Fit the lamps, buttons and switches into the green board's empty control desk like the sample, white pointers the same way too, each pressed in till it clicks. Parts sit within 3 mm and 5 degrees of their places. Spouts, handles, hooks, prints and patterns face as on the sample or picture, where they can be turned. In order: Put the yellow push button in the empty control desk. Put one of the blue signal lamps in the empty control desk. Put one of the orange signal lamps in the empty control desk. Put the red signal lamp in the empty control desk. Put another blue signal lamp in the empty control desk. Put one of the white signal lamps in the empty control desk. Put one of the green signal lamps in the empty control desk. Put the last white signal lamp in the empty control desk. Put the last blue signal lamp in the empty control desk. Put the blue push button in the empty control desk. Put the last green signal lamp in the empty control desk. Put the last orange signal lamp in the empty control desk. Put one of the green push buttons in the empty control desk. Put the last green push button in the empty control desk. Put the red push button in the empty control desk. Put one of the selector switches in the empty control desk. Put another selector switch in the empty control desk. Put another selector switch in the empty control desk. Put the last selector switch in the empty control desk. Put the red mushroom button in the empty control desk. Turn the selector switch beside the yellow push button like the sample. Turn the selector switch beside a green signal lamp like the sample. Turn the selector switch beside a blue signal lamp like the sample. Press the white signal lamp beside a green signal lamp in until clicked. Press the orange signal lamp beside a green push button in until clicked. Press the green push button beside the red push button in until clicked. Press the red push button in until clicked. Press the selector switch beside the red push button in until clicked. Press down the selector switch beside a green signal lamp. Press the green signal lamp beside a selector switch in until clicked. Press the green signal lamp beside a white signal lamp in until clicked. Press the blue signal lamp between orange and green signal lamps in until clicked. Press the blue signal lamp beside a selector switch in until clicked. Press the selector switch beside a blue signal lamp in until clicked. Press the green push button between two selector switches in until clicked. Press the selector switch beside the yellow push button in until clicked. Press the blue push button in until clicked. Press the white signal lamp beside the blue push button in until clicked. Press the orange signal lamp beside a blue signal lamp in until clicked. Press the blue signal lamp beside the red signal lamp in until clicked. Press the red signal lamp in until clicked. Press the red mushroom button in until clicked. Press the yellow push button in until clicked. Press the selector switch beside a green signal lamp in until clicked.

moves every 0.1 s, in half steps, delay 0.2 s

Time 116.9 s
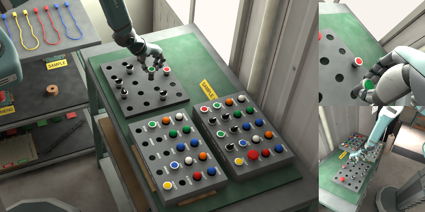C546 R494782573500600501585499553022t515528624i521565625m504566625e446647538

R508500390500522500500
R508500390500522500500
R505500390500522500500
R506500388498522501500
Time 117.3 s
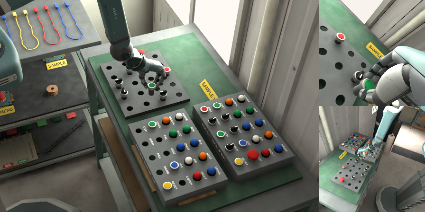C546 R495782554500600500591500542022t515528624i521565625m504566625e451644527

R506500388498524501500
R506500388500524500500
R506500388499524498500
R505500390500524500500
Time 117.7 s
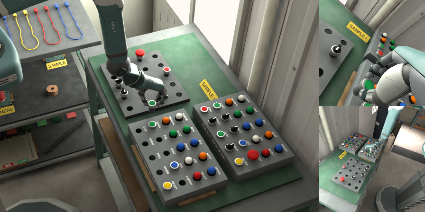C546 R496782528500600500597500524022t515528624i521565625m504566625e455642514

R505500390500526500500
R505500387500526500500
R505504390498524501500
R504510401498522501500
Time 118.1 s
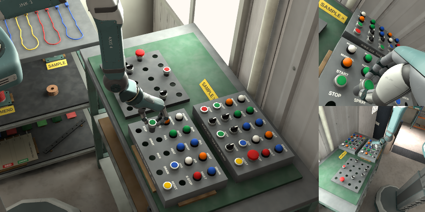C546 R497782506500600501600500505022t515528624i521565625m504566625e457642499

R502518431499516498500
R501524460499508498500
R500516482
hold
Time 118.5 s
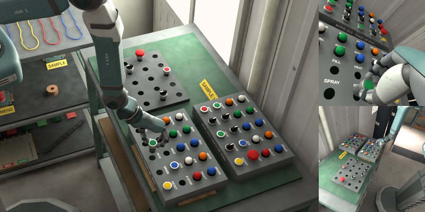C546 R498784486500600500599500490022t515528624i521565625m504566625e457644487

hold
R499500498
hold
R498504501
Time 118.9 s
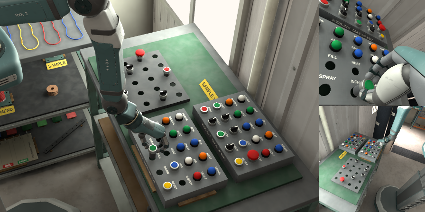C546 R498786484500600500599500489022t515528624i521565625m504566625e458646485

R498508501
R500512500
R500518500
R498526501
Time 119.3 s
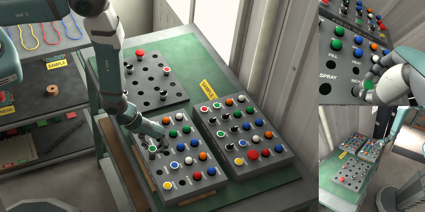C546 R498787484500600500599500489022t515528624i521565625m504566625e458647485

R498534501
R500532500
R498526501
R500514500
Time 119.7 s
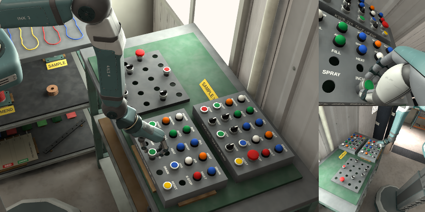C546 R498791484500600500599500489022t515528624i521565625m504566625e459652485

hold
hold
hold
R500498500t500505499i500497499m500498499
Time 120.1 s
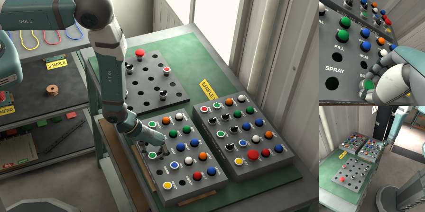C546 R498796484500600500599500489022t515528624i521565625m504566625e460656485

R500496500t500501500i500499500m500499500
R500494500t500498500i500502500m500502500
R500490500t500496500i500504500m500505500
R498474501t500491500i500510500m500509500
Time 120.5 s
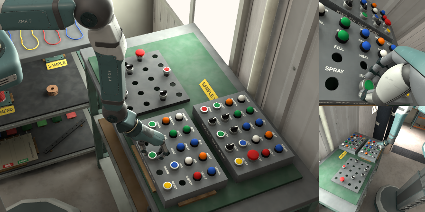C546 R498795484500600500599500489024t515527624i521566626m504566626e460655485

R500454503
R502432519500496500500t500495500i500505500
R503424539500492500500m501501500
R506448570500484500500
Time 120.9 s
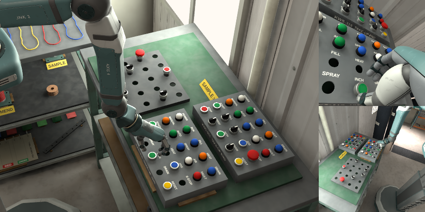C546 R498790485500600500599500489038t515521624i521574626m503574626e459650485

R510480593500478500500
R511498605500476503500
R512500609501476502500
R511500610500476500500
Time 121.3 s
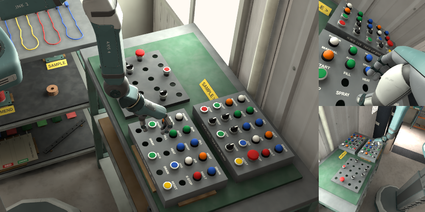C546 R499779500500600500600500502041t515519624i521575626m504575626e456640494

R508500610500476500500
R511500610500476500500
R511500610502478499500
R510500609502480499500
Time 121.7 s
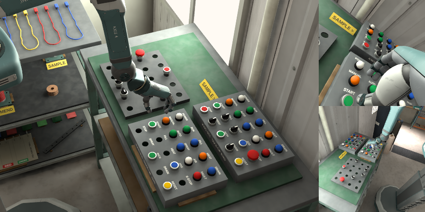C546 R502779523500600500598500520041t515519624i521575626m504575626e455641508

R508500610500480500500
R510500609500480500500
R510500609500480500500
R510500609500482500500
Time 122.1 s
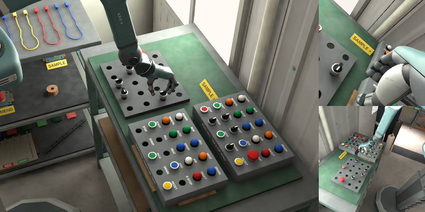C546 R504779545500600500594500535041t515519624i521575626m504575626e453643521

R510498609502482499500
R510498609502484499500
R510500609500484500500
R510500609500484500500
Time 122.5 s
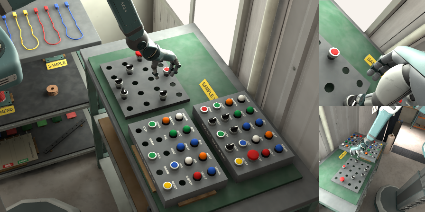C546 R507779565500600500589500546041t515519624i521575626m504575626e450647532

R509506605502486499500
R506534583502490499500
R504566559502492499500
R503582532
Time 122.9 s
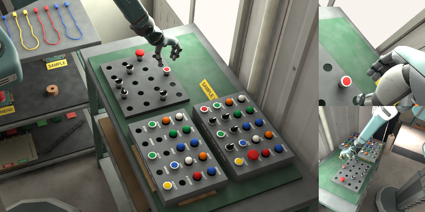C546 R509780590500600500582500557041t515519624i521575626m504575626e446654541

R500576513
R498556501
R499534498
R499514498
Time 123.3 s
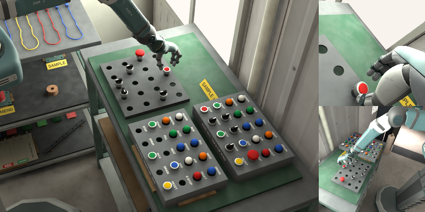C546 R510796596500600500581500559041t515519624i521575626m504575626e446671545

R499504498500500500500
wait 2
Rt500506500i500494500m500494500
hold
Ri500494500m500494500
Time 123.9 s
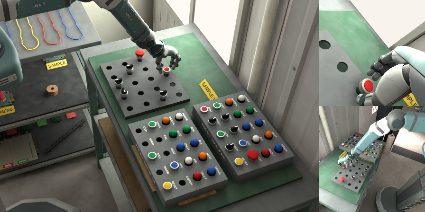C546 R509799596500600500581500559041t515519624i521575626m504575626e446676545

Rt500504500i500494500m500494500
Rt500504500i500494500m500494500
Rt500504500i500494500m500494500
Rt500499500m500499500
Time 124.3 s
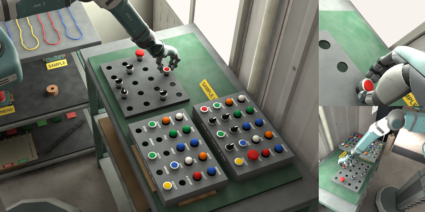C546 R509799596500600500581500559029t515524624i521568626m504569626e446676545

Rt500504499i500497499m500499499
Rt501509498i500496498m500498498
Rt501511497i500496498
R500498500t501508498
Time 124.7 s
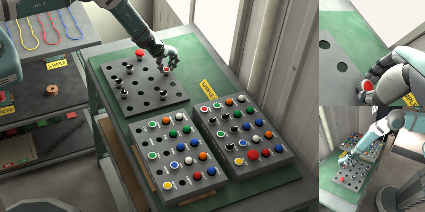C546 R510799596500600500581500559025t515525625i521564626m504565626e446676545

R501484502m500497499
R502468499t500507499i499494499m500496499
R497442490
R492422475500502500500
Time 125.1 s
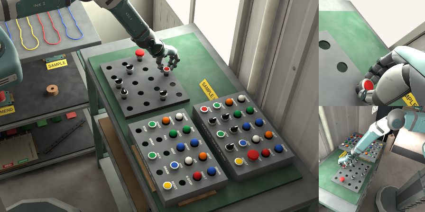C546 R510798596500600500581500559023t515527624i521564625m504565625e446675545

R483430444500506500500
R474454415500510500500t501510497
R471478399500514503500t501511497i500494498
R470494395500514503500
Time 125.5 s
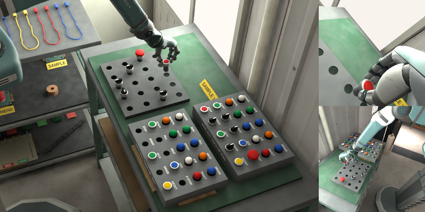C546 R509786592501600500581499558023t515526624i521563626m504564625e446658543

R471500392498514501500i500493498m500496499
R471500392498514501500
R469502391498516501500
R469502391500518500500
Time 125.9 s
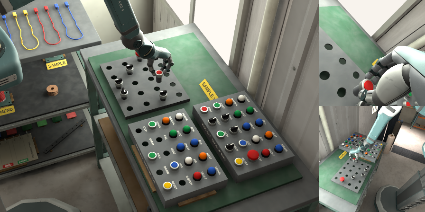C546 R501782569500600500587500549022t515527624i521564625m504564625e448648534

R471500392500518500500
R472500391498520501500
R471500389498520501500
R471502392500522500500t500509498i500494498
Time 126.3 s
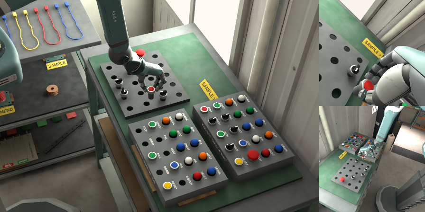C546 R495782549500600501592499539022t515527624i521564625m504564626e451643524

R472506394500522500500t500511498i500493498
R473510401498522501500
R481518430498516501500
R491524461500508500500t500507498i499496499m500497499
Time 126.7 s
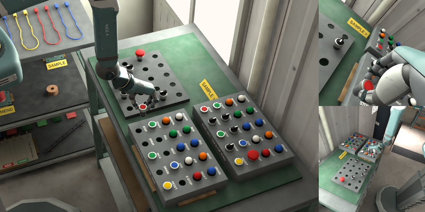C546 R488782524500600500598500522022t515527624i521563625m504564626e455642512

R498516481
R499506493
R500500497500500500500
hold
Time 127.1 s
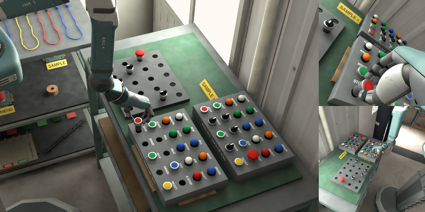C546 R485786514500600500599500514022t515527624i521564625m504564626e457645506

hold
hold
R500502500
R501506502
R501512502
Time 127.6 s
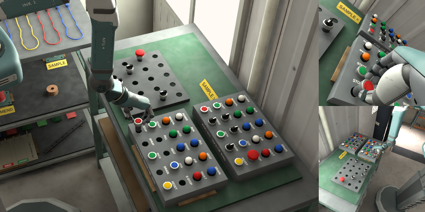C546 R485786514500600500599500514022t515527624i521564625m504564626e457645506

R501518502
R500528500
R500534500
R500532500
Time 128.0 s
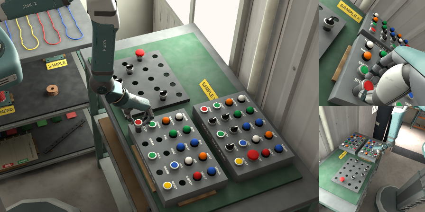C546 R485789514500600500599500514022t515527624i521564625m504564626e458648506

R500526500
R500514500
hold
hold
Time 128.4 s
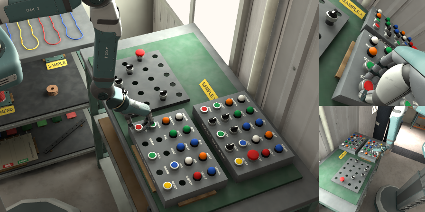C546 R485795514500600500599500514022t515527624i521564625m504564626e460654506

R500498500t500506499i500496499m500498499
R500496500t500502500i500499500m500499500
R500494500t500499500i500501500m500501500
R500490500t500497500i500503500m500503500
R500476500t500495500i500505500m500505500
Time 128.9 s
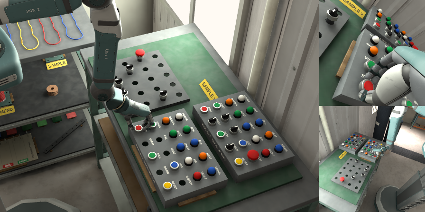C546 R485796514500600500599500514023t515526624i521564625m504564626e460655506

R498456501t500491500i500511500m500510500
R495432512500496500500t500495500i500508500m500508500
R490420529500492500500t500498500
R481442555500484500500
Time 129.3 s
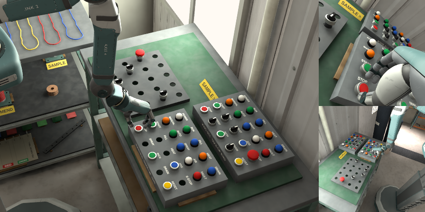C546 R485792514500600500599500514030t515523624i521568626m504568626e458649506

R471474581500478500500
R467494598500474503500
R466498600501472502500
R466500600500472500500
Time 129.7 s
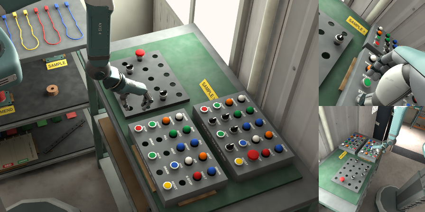C546 R481778524501600500597499525041t515519624i521574626m504575626e453638513

R465500599500474500500
R463504600501474502500
R465512596502476499500
R473544574502482499500
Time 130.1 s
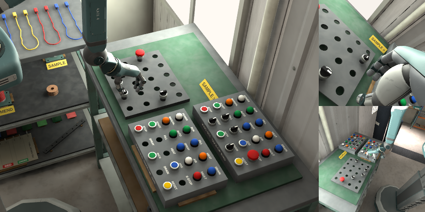C546 R475778542500600499591500541041t515519624i521574626m504575626e447637528

R481576547500488500500
R491584523
R498572510
R498550504
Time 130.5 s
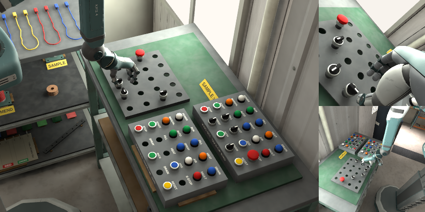C546 R469785559500600500584500555041t515519624i521574626m504575626e445646539

R497530500
R499514498
R500504500500500500500
hold
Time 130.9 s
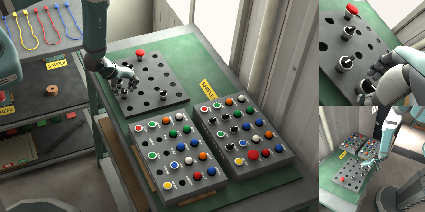C546 R469799561500600500583500556041t515519624i521574626m504575626e447658542

hold
R500498500t500506500i500494500m500494500
R503498500
Rt500506500i500494500m500494500
Rt500505500i500494500m500494500
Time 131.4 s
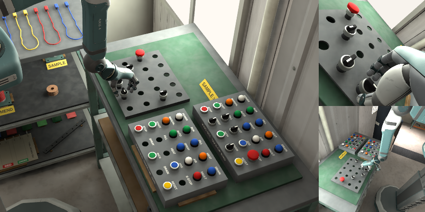C546 R469799562500600500583500556039t515520624i521573626m504574626e447658542

Rt500504500i500494500m500494500
Rt500504500i500494500m500494500
Rt500499500i500499500
Rt501505499i500497499m500499499
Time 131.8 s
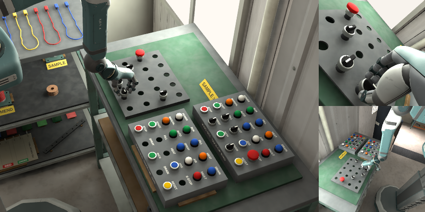C546 R469799562500600500583500556025t515526625i521566626m504566626e447658542

Rt501509497i500495498m501498498
R500498500t501513497i500493498
R500488500m500497499
R500472500i499493498m500496499
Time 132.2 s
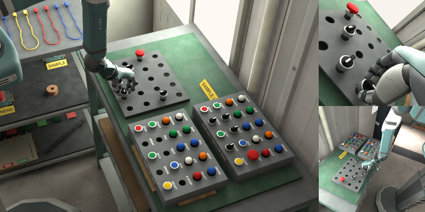C546 R469799562500600500583500556024t515526625i521564626m504564626e447658542

R502446493500502500500
R506428482500504500500
R516434456500512500500
R525450430500518500500
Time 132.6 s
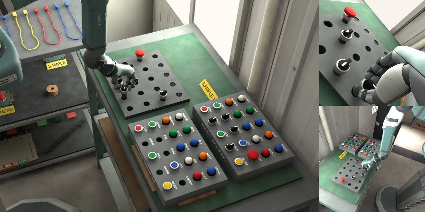C546 R469795562500600500583500556022t515528624i521564626m504565626e446652541

R531472412500524500500
R535490404500526500500
R537500400500526500500
R537502400498526501500
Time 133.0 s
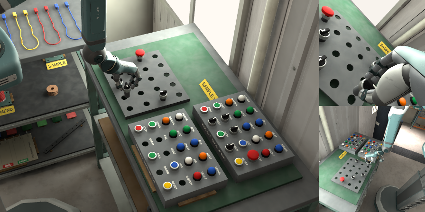C546 R474782548500600500589500545022t515528624i521564625m504565626e448641531

R537500400498528501500
R538500399500528500500
R537500400499526498500
R534502400499526498500
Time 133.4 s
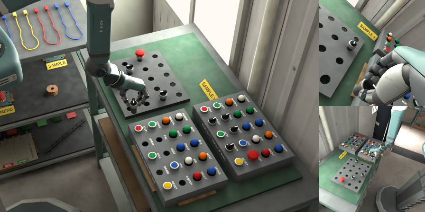C546 R480782531500600500596500529022t515528624i521564625m504565626e453641516

R533506402500524500500
R533510411500522500500
R523516437500514500500
R510520465500508500500
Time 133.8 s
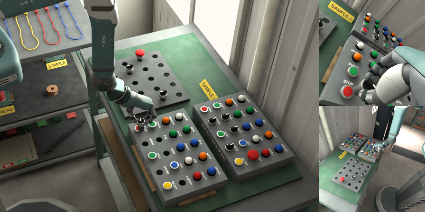C546 R487782510500600500600500510022t515528624i521564625m504565626e456642501

R503516487
R502506496499500498500
R500500497
hold
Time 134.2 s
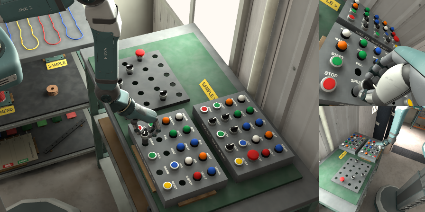C546 R491786499500600501600500500022t515528624i521564625m504565626e458645495

hold
hold
R498502501
R498504501
R498510501
